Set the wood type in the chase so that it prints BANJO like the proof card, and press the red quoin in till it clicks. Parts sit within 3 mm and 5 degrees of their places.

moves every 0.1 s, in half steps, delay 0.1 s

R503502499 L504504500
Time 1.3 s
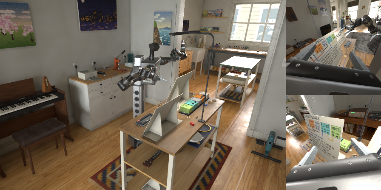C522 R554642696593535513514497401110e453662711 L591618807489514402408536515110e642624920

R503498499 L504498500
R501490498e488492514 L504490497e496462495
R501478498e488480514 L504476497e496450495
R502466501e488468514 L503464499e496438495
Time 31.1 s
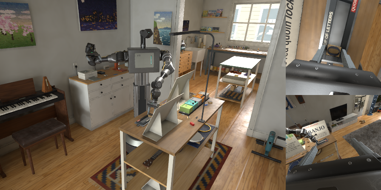C522 R381601721548534419415497448110e355622818 L519718652481595476421500561058e568621711

hold
hold
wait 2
L500488497
L503470497
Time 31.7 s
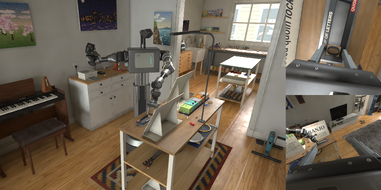C522 R381601721548534419415497448110e355622818 L519718652481595476421500561058e568621711

L511442497501500499500
L521424502503498497500
L538410505506498497500
L556408510507496496500
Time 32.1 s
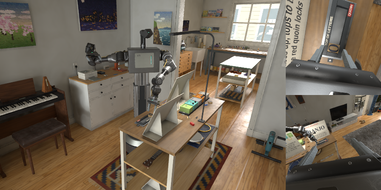C522 R381602720548534419415497448110e355622818 L520709653482595476421500561058e572612710

L569408514510496493500
L573410516511496495500
L576412516513496493500
L576414516513496493500
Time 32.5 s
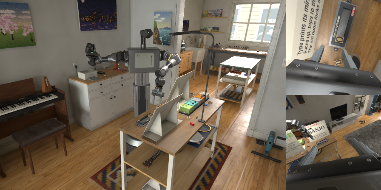C522 R381601721548534419415497447110e355622818 L533688656486597480419500559058e583596711

L577414515513496493500
L579414513511494495500
L583416512510492493500
L586420509512492492500
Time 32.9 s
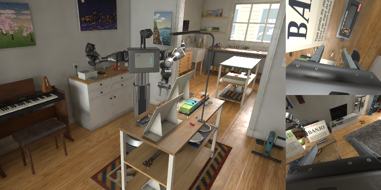C522 R381601721548534419415497448110e355622818 L548669659491599487417500556058e592582715

L589424504513492493500
L591428499513490493500e487430524
L598434495511488495500
L602442494511486495500
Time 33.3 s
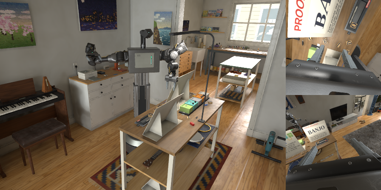C522 R381601721548534419415497448110e355622818 L565653661497600494414500551058e597572720

L608458497509486497500
L613474505506486497500
L617494515500488500500
L613510525496490501500
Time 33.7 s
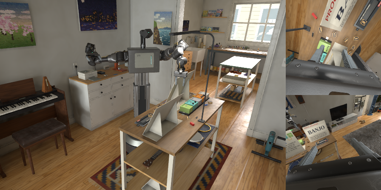C522 R381602721548534419415497448110e355622818 L586643662499600499410500543058e600567723

L608526535491492503500
L601538539489494505500
L595546542487496507500e616512578
L592550545486496508500e614522585
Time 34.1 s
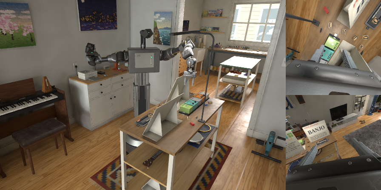C522 R382601721548534420415497447110e355622818 L608647669498600494407500537058e620568732

L589554547484496507500e608534590
L588554549484498507500e595534594
L588554549484498507500
L587554547484498507500e576540597
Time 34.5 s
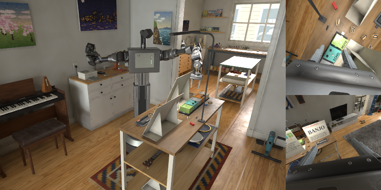C522 R382601720548534420415497447110e355622818 L626657679494598483406500535058e642578749

L585556549484498507500e568548598
L584554550486498505500
L582552554486496505500
L579548557486496505500
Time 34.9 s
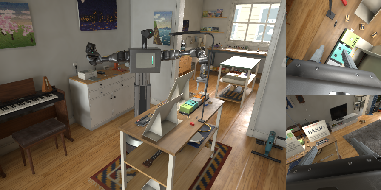C522 R383601720548535420415496447110e355622819 L644668689490596472406499534058e656589767

L576548563487496504500
L571546565490496501500
L571548568494494500500
L575554573497492500500
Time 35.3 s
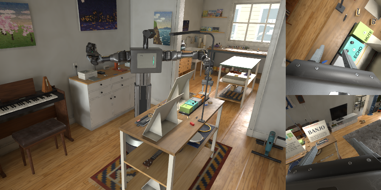C522 R382601720548535420415497448110e356623820 L661678701487592464405499531058e663597785

L577558575503490500500
L576560580507488499500
L573562585513486496500
L566562589517486498500
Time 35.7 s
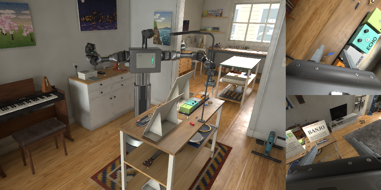C522 R381602721548534420415497448110e356623820 L675687716490593464403500525058e665603796

L559560590520486498500
L552558589518486496500
L539564570516488496500
L524568549511492497500
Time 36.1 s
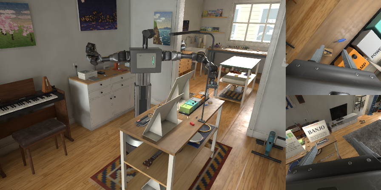C522 R383601720548535420415497447110e356623820 L687699734495597475401499516058e666606802

L509558521e499520484
L504544507
L501526499
hold
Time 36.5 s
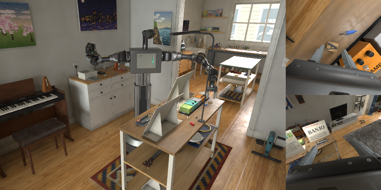C522 R381602720548535420415497448110e356623820 L690710741497598480401500512058e666609800

L503506500
hold
hold
hold
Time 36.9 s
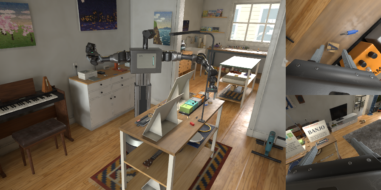C522 R382601720548535420415497448110e356623820 L691712741497598480401500512058e666610800

hold
hold
L501514499
L500524500
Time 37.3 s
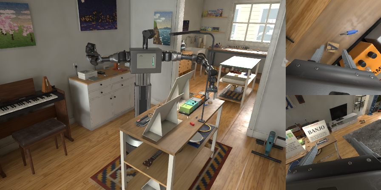C522 R382601720548535420415497448110e356623820 L691712741497598480401500512058e666610800

L501532499
L503534500
L501532499
L503526500
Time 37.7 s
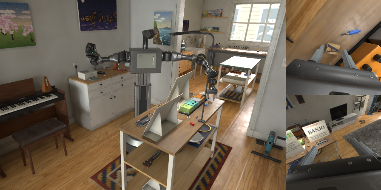C522 R382601720548535420415497448110e356623820 L691717741497598480401500512058e665611797

L501518499
L500508500
hold
hold
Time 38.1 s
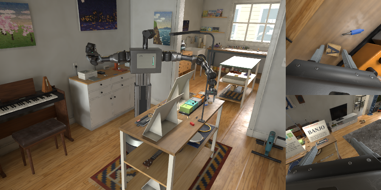C522 R382601720548535420415497448110e356623820 L691720741497598480401500512058e665613795

hold
L501504499500500500473
hold
hold
hold
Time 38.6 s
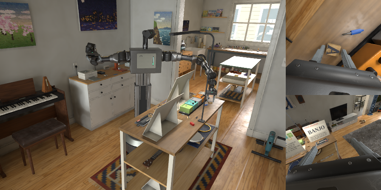C522 R382601720548535420415497448110e356623820 L691720741497598480401500512046e665612795

hold
hold
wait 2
R513506488500498500460 L500486500
R527512474501496501460 L501466499
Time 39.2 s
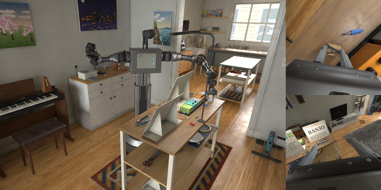C522 R382601720548535420415497447110e356623820 L691720741497598480401500512041e665612795

R546518456501492501460 L500438497500498500500
R559524441504490502460 L499418493500492500500
R572528428504488502470 L491412481499480501500
R580530421503486503500 L484418468499470501500
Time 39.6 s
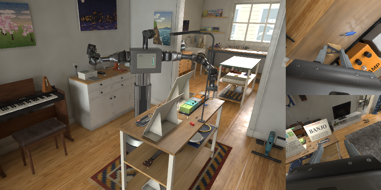C522 R392605710553537423418497443061e353622813 L690705740499598479400500508041e666609802

R584532417503486503500 L481432460499462501500
R583532416503486503500 L481446457500460500500
R585532416504486502500 L480454456500458500500
R584532417503486503500 L480456459499458501500
